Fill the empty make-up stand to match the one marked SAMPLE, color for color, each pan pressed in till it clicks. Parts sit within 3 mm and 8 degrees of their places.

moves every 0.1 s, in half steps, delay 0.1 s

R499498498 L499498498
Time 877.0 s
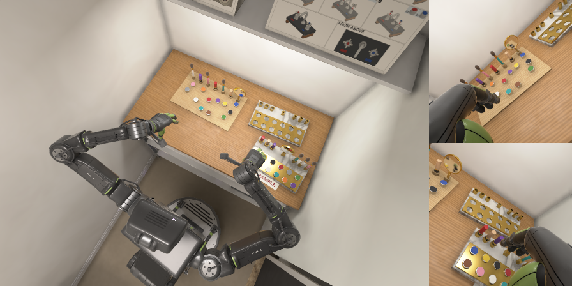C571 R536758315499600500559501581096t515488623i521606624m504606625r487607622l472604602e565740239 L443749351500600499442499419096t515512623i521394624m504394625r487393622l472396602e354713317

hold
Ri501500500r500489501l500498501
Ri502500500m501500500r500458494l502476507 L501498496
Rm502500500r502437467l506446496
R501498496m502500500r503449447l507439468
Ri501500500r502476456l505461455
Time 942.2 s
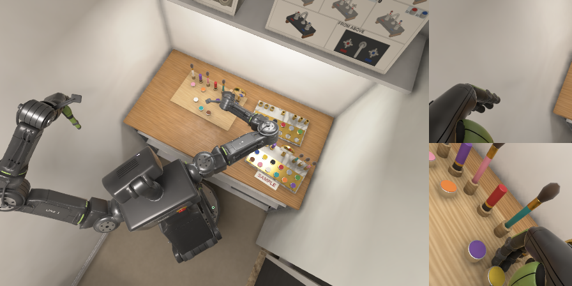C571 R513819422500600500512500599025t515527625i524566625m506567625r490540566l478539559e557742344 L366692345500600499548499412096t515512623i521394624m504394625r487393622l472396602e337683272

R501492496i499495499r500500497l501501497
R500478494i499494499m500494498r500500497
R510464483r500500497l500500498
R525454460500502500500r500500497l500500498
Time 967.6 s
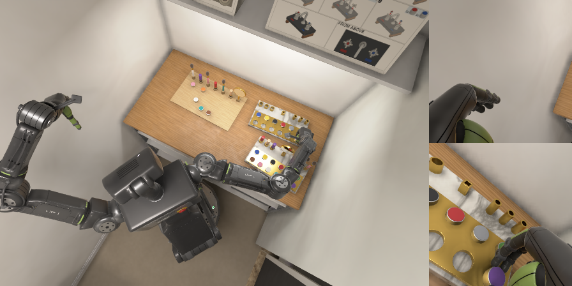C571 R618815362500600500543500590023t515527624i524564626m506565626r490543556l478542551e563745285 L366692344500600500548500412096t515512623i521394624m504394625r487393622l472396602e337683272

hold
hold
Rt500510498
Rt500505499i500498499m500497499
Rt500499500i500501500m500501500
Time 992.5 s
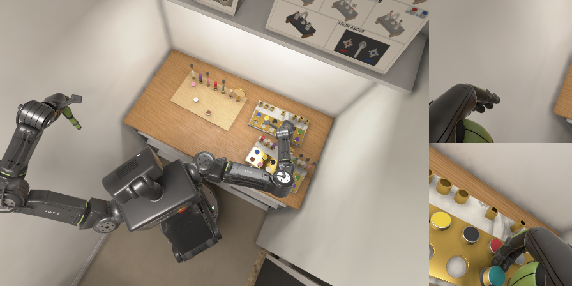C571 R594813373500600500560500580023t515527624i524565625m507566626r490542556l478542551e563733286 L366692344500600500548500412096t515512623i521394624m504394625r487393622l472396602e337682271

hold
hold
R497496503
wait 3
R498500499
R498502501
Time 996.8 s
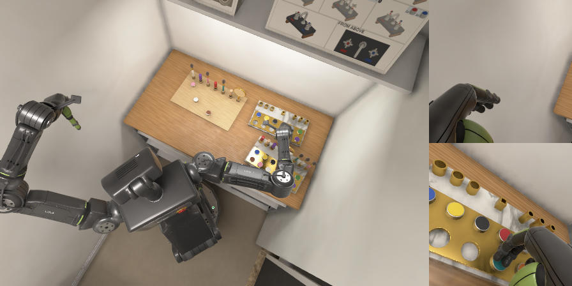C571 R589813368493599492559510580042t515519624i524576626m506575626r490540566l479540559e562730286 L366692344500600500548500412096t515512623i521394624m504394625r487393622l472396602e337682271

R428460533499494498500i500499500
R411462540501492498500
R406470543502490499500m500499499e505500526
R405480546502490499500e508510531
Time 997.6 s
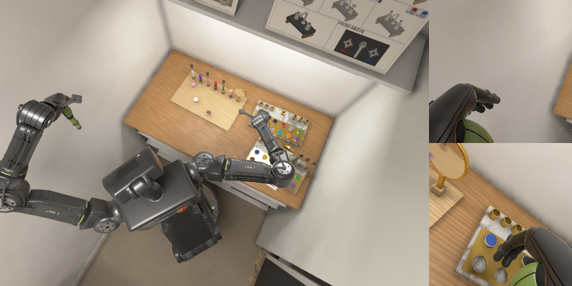C571 R556804385496600493550508586041t515519624i524575626m506574625r490540566l479540559e564729296 L366692345500600500548500412096t515512623i521394624m504394625r487393622l472396602e337682271

R402506544504490499500
R402506544504490499500
R404508544504490499500e494524586
R404508544504490499500e488528588
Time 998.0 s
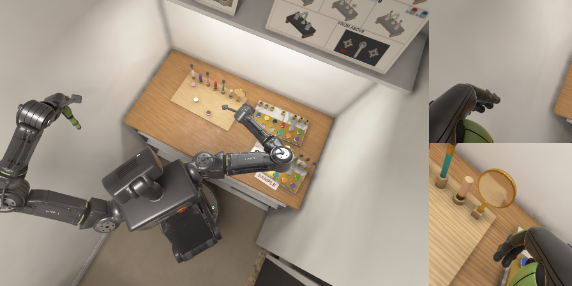C571 R535806395497600495544506590041t515519624i524575626m506574625r490540566l479540559e565733313 L366692345500600500548499412096t515512623i521394624m504394625r487393622l472396602e337683271

R405506546502490499500
R404508544502490499500
R406506543504490499500
R404508542504490499500
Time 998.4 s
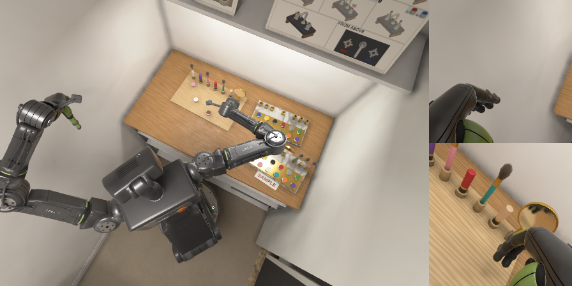C571 R515808405498600496537504593041t515519624i524575626m506574625r490540566l479540559e561738333 L366692345500600499548499412096t515512623i521394624m504394625r487393622l472396602e337683271

R404506542504490499500
R405506542504490499500
R406508543503490497500
R406508543503490497500
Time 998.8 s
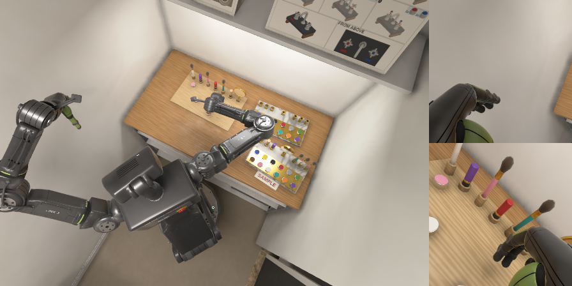C571 R497810414499600498531502595041t515519624i524575626m506574625r490540566l479540559e551743353 L366692345500600499548499412096t515512623i521394624m504394625r487393622l472396602e337683271

R407508541502490499500
R413508538502492499500e433514559
R429508529e442510546
R453508519e460508529
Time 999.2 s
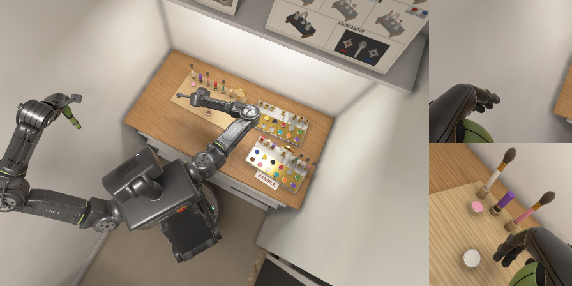C571 R475813425500600499523501597041t515519624i524575626m506574625r490540566l479540559e537747368 L366692345500600499548499412096t515512623i521394624m504394625r487393622l472396602e337683271

R475506509e475502517
Re489500507
hold
hold
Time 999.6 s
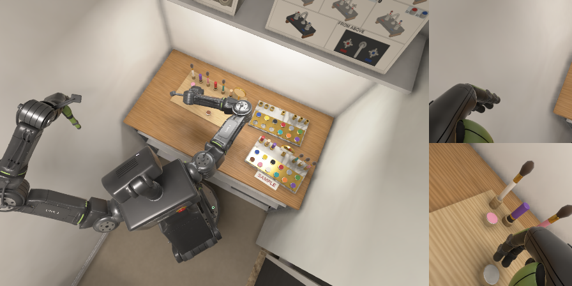C571 R468814429501600500523500597041t515519624i524575626m506574625r490540566l479540559e531748372 L366692345500600499548499412096t515512623i521394624m504394625r487393622l472396602e337682271

hold
hold
hold
hold
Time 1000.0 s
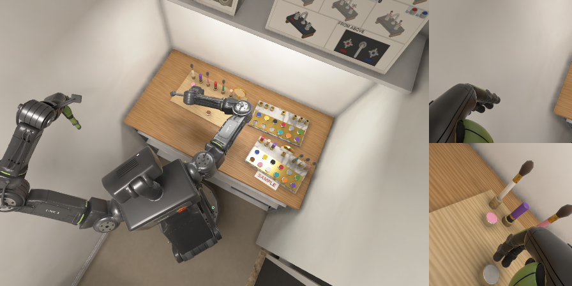C571 R468814428500600500523500597041t515519624i524575626m506574625r490540566l479540559e531748372 L366692345500600499548499412096t515512623i521394624m504394625r487393622l472396602e337683271

R501498496
hold
hold
hold
R499506504501498502500
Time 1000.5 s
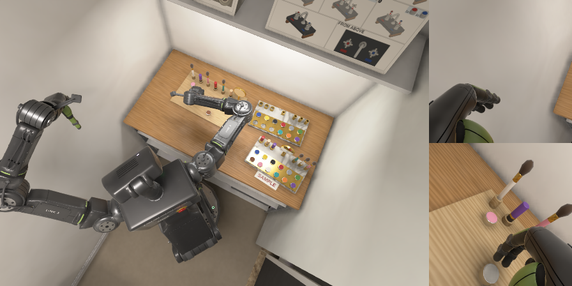C571 R469815428500600500523500597041t515519624i524575626m506574625r490540566l479540559e531748372 L366692345500600499548499412096t515512623i521394624m504394625r487393622l472396602e337683271

R497516511
R498520509
R499516502
R499508498
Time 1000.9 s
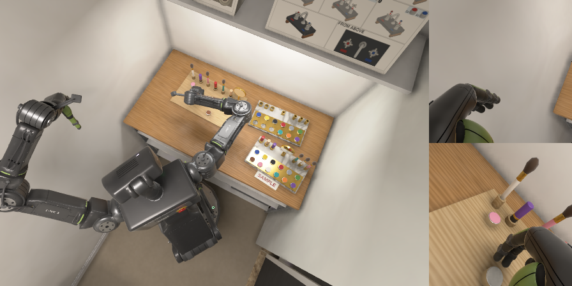C571 R468818430500600500522500598041t515519624i524575626m506574625r490540566l479540559e530749373 L366692345500600499548499412096t515512623i521394624m504394625r487393622l472396602e337683271

hold
hold
Rt500506500i500493500m500495500
Rt500512500i500488500m500489500
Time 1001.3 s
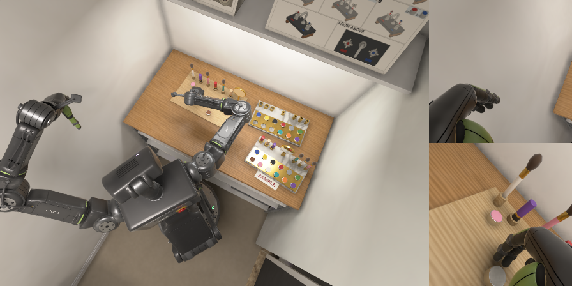C571 R468819430500600500522500598040t515519624i524574626m506574625r490540566l479540559e530749373 L366692345500600499548499412096t515512623i521394624m504394625r487393622l472396602e337683271

Rt500512500i500491500m500489500
Rt501504499i500497499m500498499r500500499
Rt501507498i499497499m500498499r500500498l500500498
Rt501511497i499496498m500496498r500500497
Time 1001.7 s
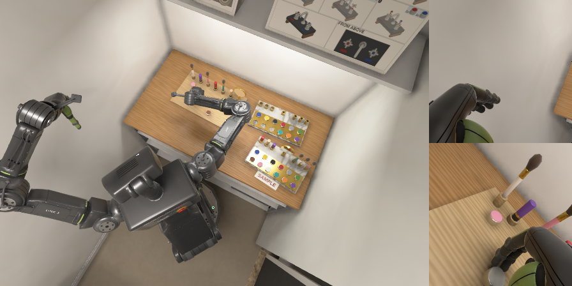C571 R468819430500600500522500598025t515526625i524566625m506567625r490540566l479540559e530749373 L366692345500600499548499412096t515512623i521394624m504394625r487393622l472396602e337683271

R501496498t501510498r500500497l501500497
R501484498t500506499r500500497
R507470494r500500497l501500498
R531456484500502500500i500496500r500500497l500500498
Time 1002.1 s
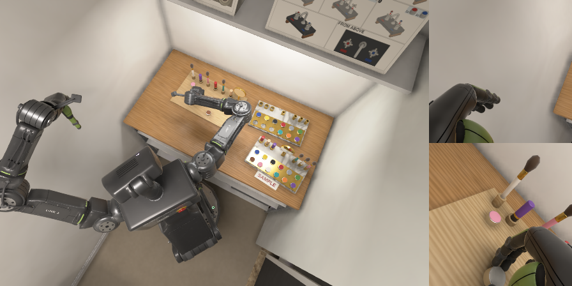C571 R469818430500600500522500598024t515528624i524565625m506567625r490540563l479540556e530749372 L366692345500600499548499412096t515512623i521394624m504394625r487393622l472396602e337683271

R559454472500504500500t500507498i500497500r500500497l500500498
R579464463500506500500
R590478458500508500500t500508498i499496499r500501498l500501498
R596490456499508498500t500507498i499497499r500501498l500501498
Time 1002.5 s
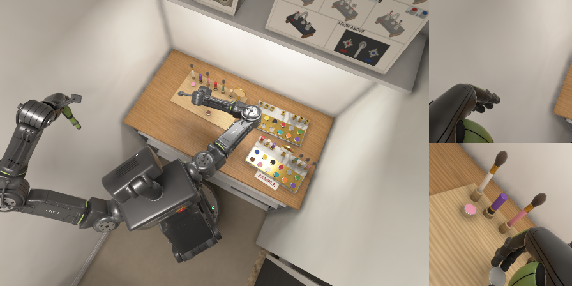C571 R482809424499600500525500597024t515527624i524565625m506567625r490540559l479540554e540745365 L366692345500600499548499412096t515512623i521394624m504394625r487393622l472396602e337683271

R596496456499508498500
R596498456500508500500r500501499l500501499
R596498456500508500500l500501499
R596498456500508500500
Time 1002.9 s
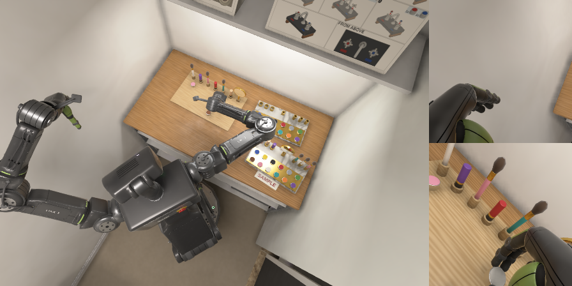C571 R503809415500600501531499595024t515527624i524565625m506567625r490541557l478541552e554741348 L366692345500600499548499412096t515512623i521394624m504394625r487393622l472396602e337683271

R595500454498508501500r499502499e539480413
R598498456498510501500e532484411
R596498456500510500500e525484413
R596498456499508498500e520482412
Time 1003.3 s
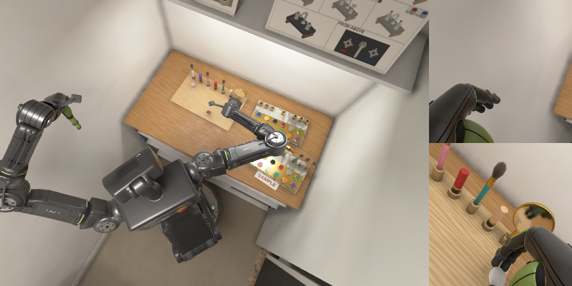C571 R524809405499600500537500593024t515527624i524565625m506567625r490543556l478542551e563737329 L366692345500600499548499412096t515512623i521394624m504394625r487393622l472396602e337683271

R596498456499508498500
R596496456500508500500
R596498456500508500500
R596498458500508500500
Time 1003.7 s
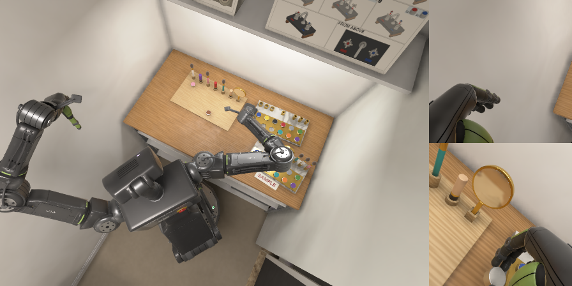C571 R545809396500600500543500590024t515527624i524565625m506567625r490543556l478542551e565732311 L366692345500600499548499412096t515512623i521394624m504394625r487393622l472396602e337683271

R595498458500508500500
R596500456500510500500
R594502457500510500500t501508498e493482456
R589506460e494488469
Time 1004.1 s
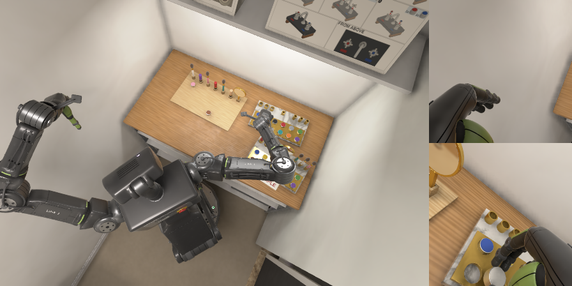C571 R566809386500600500549500587024t515527624i524565625m506567625r490543556l478542551e564727298 L366692345500600500548499412096t515512623i521394624m504394625r487393622l472396602e337683271

R582510464500504500500t501509498m500495498
R555514475t501510498i500496499
R529516486501502498500i500495499m499494498
R509510496t500508498i500496499m499495498
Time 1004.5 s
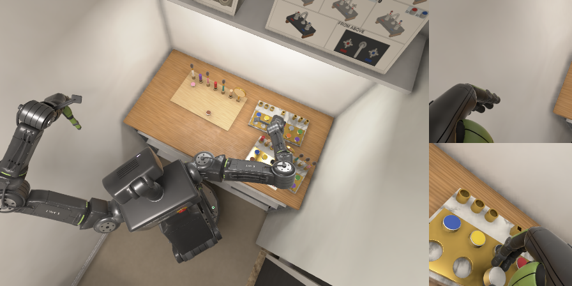C571 R581812379499600500551500586023t515528624i524565625m507567625r490543556l478542551e563724293 L366692344500600500548500412096t515512623i521394624m504394625r487393622l472396602e337683271

Rt500506499i499497500m500496499
R498498499
Rt500507499
hold
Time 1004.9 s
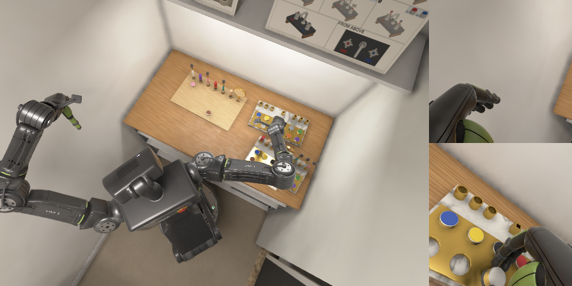C571 R582813379500600501551499586024t515527624i524565626m506567625r490543556l478542551e563725293 L366692345500600500548499412096t515512623i521394624m504394625r487393622l472396602e337683271

R498498501
R499498502
R497498503
hold
hold
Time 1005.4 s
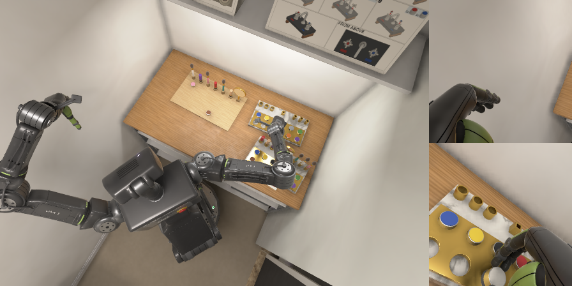C571 R582813379500600501551499586024t514527624i524565626m506567625r490543556l478542551e563725293 L366692345500600500548500412096t515512623i521394624m504394625r487393622l472396602e337683271

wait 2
R498500499
R498504499
R496506501
R498508501
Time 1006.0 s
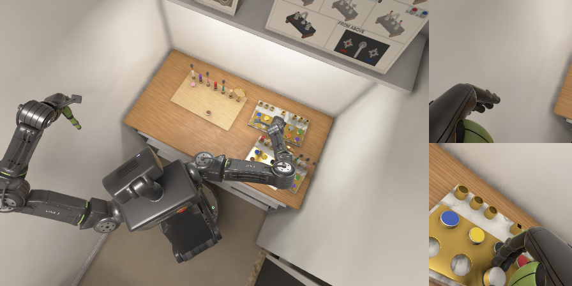C571 R582814379500600501551499586024t514527624i524565626m506567625r490543556l478542551e563726293 L366692345500600500548500412096t515512623i521394624m504394625r487393622l472396602e337683271

R498508501
R498504501
R498500499
hold
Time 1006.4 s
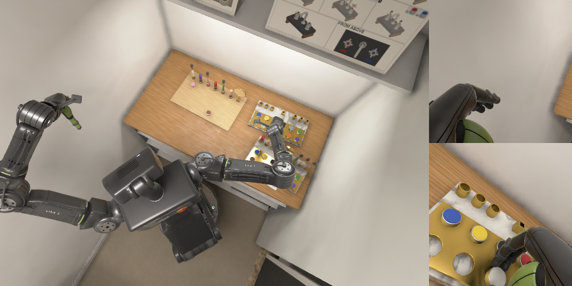C571 R582816380500600501551499586024t514527624i524565626m506567625r490543556l478542551e564727294 L366692345500600500548500412096t515512623i521394624m504394625r487393622l472396602e337683271

hold
hold
Rt501504499i500499499m500498499
Rt501500500i500499500m500499500
Rt500498500i500502500m500502500
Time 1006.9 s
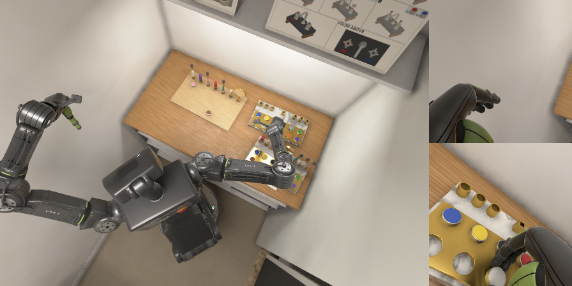C571 R582816379500600501551499586024t515527624i524565626m506567625r490543556l478542551e564727294 L366692345500600500548500412096t515512623i521394624m504394625r487393622l472396602e337683271

R498498501t500496500i500504500m500504500
Rt500492500i500511500m500509500r500499502l500499501
Ri500509500m500507500r500499504l500500503
Rt500496500m500503500r500499503l500499504
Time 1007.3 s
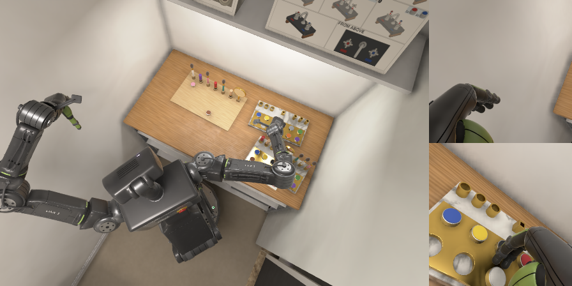C571 R582816380500600501551499586037t515521624i524572626m506574625r490542557l478541552e564727294 L366692345500600500548500412096t515512623i521394624m504394625r487393622l472396602e337683271

Ri500501500r500499506
R498490499498500501500l501497504
R497478495r500499505l501498503
R490474484493500504500r500500502l501499503
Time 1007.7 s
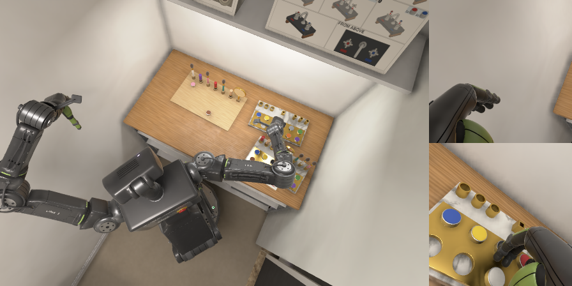C571 R581815379500600500551500586041t515519624i524575626m506575625r490541564l478539557e564727294 L366692345500600500548500412096t515512623i521394624m504394625r487393622l472396602e337683271

R482480470486500510500r500500502
R480494470484500510500
R487508483489500507500l500500501
R494516493
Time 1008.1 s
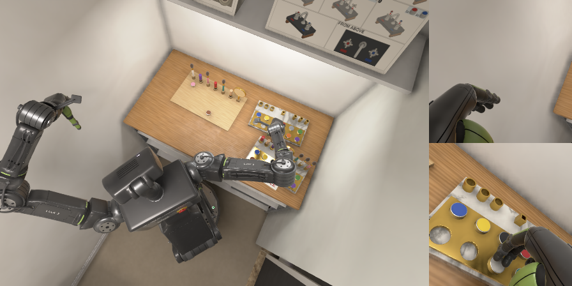C571 R578812374494599491551510585041t515519624i524575626m506575625r490540566l479539559e562719294 L366692344500600500548500412096t515512623i521394624m504394625r487393622l472396602e337683271

R498518499
R497522497
Ri500501500
Ri500502500m500502501
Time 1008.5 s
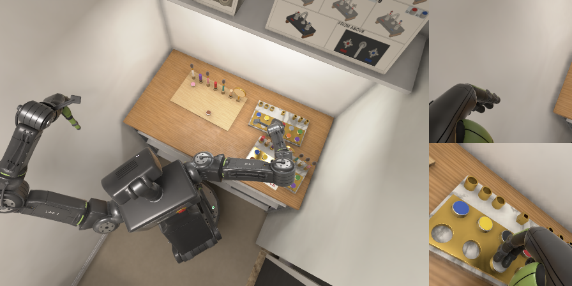C571 R578813374494600493551509585040t515519624i523573625m506573625r490540566l478539560e562720295 L366692344500600500548500412096t515512623i521394624m504394625r487393622l472396602e337683271

hold
hold
R497502495m500503502
R491488498494498502500i501503501
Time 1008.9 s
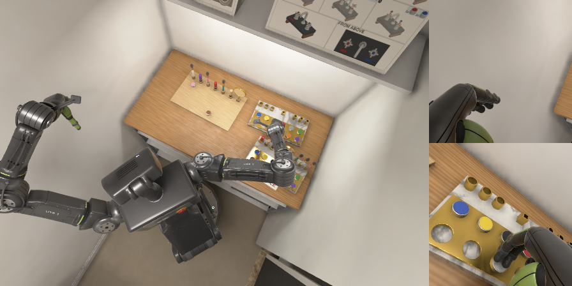C571 R578813374494600492551509585040t515519624i523574625m506574624r490540566l478539560e562720295 L366692344500600500548500412096t515512623i521394624m504394625r487393622l472396602e337683271

R463482518496496501500i501501501
R432482541500494500500i500499500
R410486551503492497500m500499499e509522527
R402490553503490497500e511530532
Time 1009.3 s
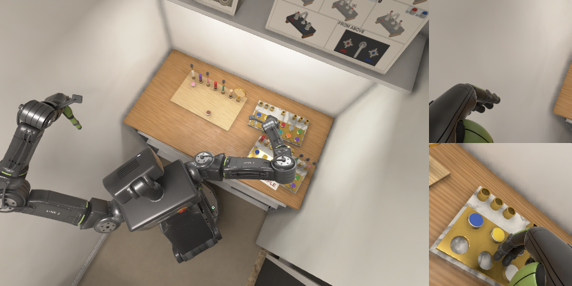C571 R569811379494599491548511587042t515519624i524575625m506576626r490540566l478539560e562719297 L366692345500600500548500412096t515512623i521394624m504394625r487393622l472396602e337683271

R400496551504488499500m500499499
R399500547504488499500
R398502544506488498500
R397504540506488498500
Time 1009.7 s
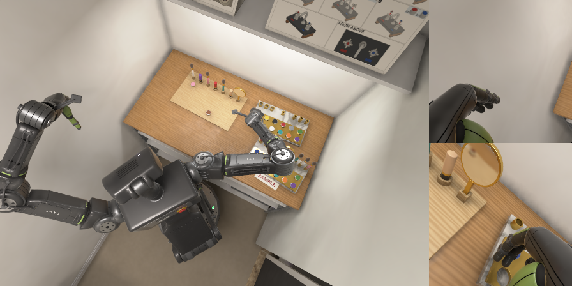C571 R547811391496600493541508591041t515519624i524575625m506575625r490540566l478539560e564725306 L366692345500600500548499412096t515512623i521394624m504394625r487393622l472396602e337683271

R394504538504490499500
R393504534504490499500
R392504531504488499500
R391504527504488499500
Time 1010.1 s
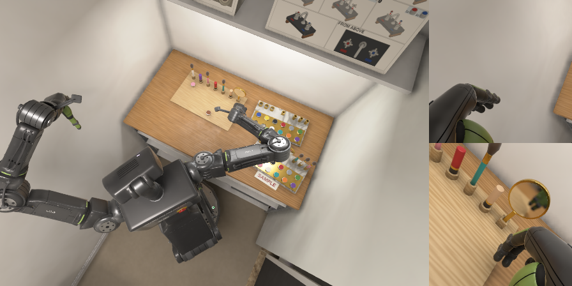C571 R525812399498600496533504594041t515519624i524575625m506575625r490540566l478539560e564731322 L366692345500600500548499412096t515512623i521394624m504394625r487393622l472396602e337683271

R390504523505488497500
R391504518506488498500
R394504514504490499500
R404502511504492499500
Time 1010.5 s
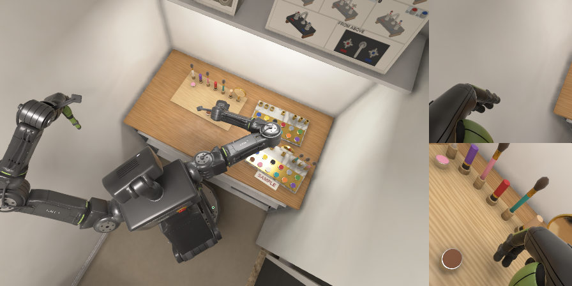C571 R504813404499600499526501597041t515519624i524574625m506575625r490540566l478539560e559739340 L366692345500600499548499412096t515512623i521394624m504394625r487393622l472396602e337683271

R427502505
R455500502
R479498499
hold
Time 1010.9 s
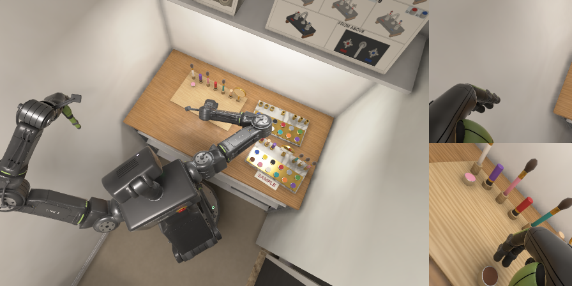C571 R488814406500600500522500598041t515519624i524574625m506575625r490540566l478539560e551744353 L366693345500600499548499412096t515512623i521394624m504394625r487393622l472396602e337683271

hold
hold
hold
hold
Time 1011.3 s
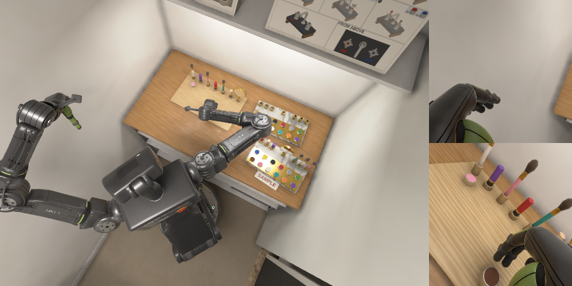C571 R488814406500600501522500598041t515519624i524575625m506575625r490540566l478539560e551744353 L366692345500600499548499412096t515512623i521394624m504394625r487393622l472396602e337683271

R499498496
hold
hold
R501496496
hold
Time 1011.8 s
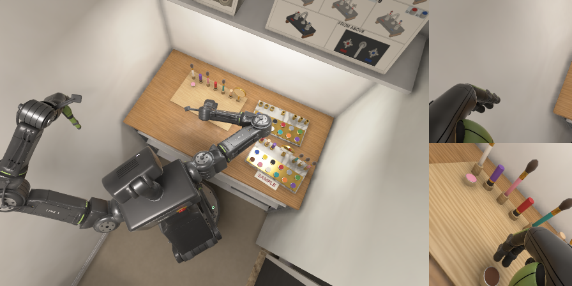C571 R488814406500600501522500598041t515519624i524575625m506575625r490540566l478539560e551744353 L366692345500600499548499412096t515512623i521394624m504394625r487393622l472396602e337683271

hold
R499508502
R499518504499500498500
R499522502
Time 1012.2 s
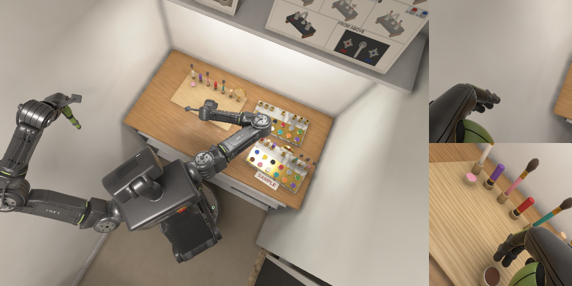C571 R488816407500600500522500597041t515519624i524574625m506575625r490540566l478539560e551745353 L366692345500600499548499412096t515512623i521394624m504394625r487393622l472396602e337683271

R498516501
R499508498500500500500
hold
hold
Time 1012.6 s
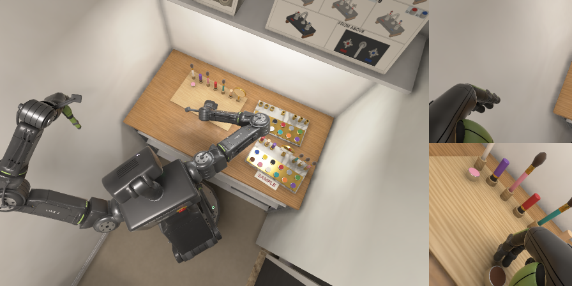C571 R488819407500600500522500598041t515519624i524574625m506575625r490540566l478539560e549746355 L366692345500600499548499412096t515512623i521394624m504394625r487393622l472396602e337683271

hold
Rt500506500i500495500m500494500
Rt500512500i500489500m500488500
Rt500512500i500489500m500488500
Rt501504499i500498499m500499499r500500499
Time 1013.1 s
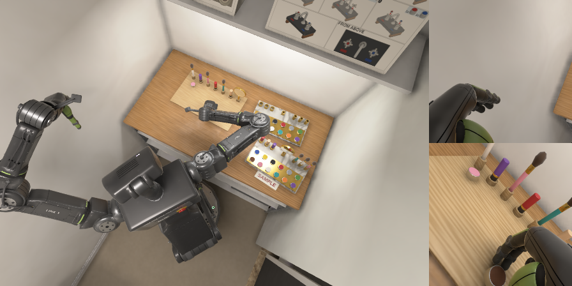C571 R488819407500600500522500598031t515524625i524570625m506569625r490540566l478539560e549746355 L366692345500600499548499412096t515512623i521394624m504394625r487393622l472396602e337683271

Rt501507498i500499499m500498498r500500497l501501498
Rt501511497i499498499m500496498
R501496498i499496499r500500497l501501497
R503482497i499495499m500494499r500500497
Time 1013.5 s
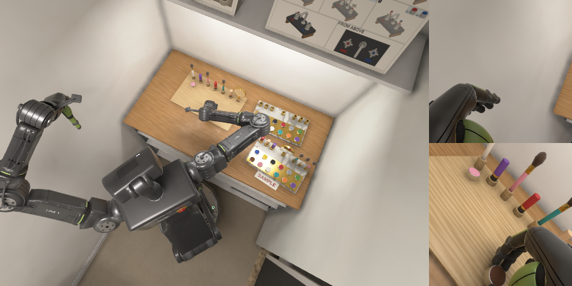C571 R488819407500600500522500598024t515528624i524567625m506567625r490540564l479540558e549746355 L366692345500600499548499412096t515512623i521394624m504394625r487393622l472396602e337683271

R509466496i499494499m500494498l500500498
R536456488500504500500t500510498r500500497l500500498
R568454482500508500500l500500498
R593466477500512500500t500508498i500496499r500501497l500501498
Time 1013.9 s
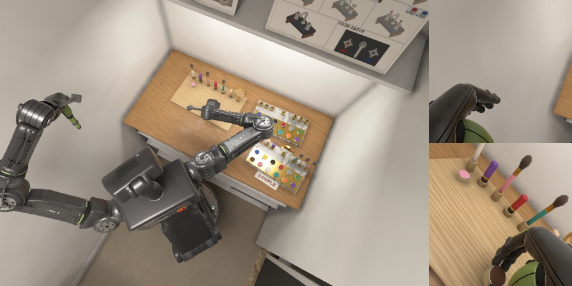C571 R494812406500600500524500597023t515528624i523566625m506567625r490540560l479540555e553743351 L366693345500600499548499412096t515512623i521394624m504394625r487393622l472396602e337683271

R605480474500514500500t500507498i500497499m500496499r500501497l500501498e544470410
R609492473500516500500l500501498e536474410
R607496474500516500500r500501498l500501498e528476412
R607496474500516500500
